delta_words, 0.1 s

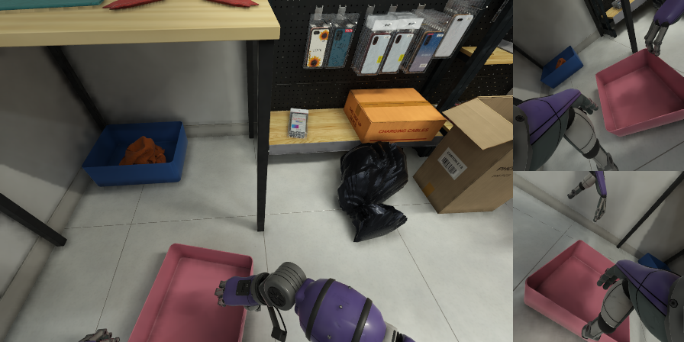R -45 691 135, 0 100 0, -98 0 18, 76, tips 15 1 124, 21 92 125, 4 93 125, -12 93 122. L -329 637 -5, 1 99 -17, 8 -17 -98, 96, tips 15 12 123, 21 -106 124, 4 -106 125, -13 -107 122. Base. Head -5 48. Camera 920, 0 74 67, 100 0 0

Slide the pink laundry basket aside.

R left 1 down 40 away 2 tipaway 0 close 21t500512500i500489500m500488500r500488500 L right 0 B500500500
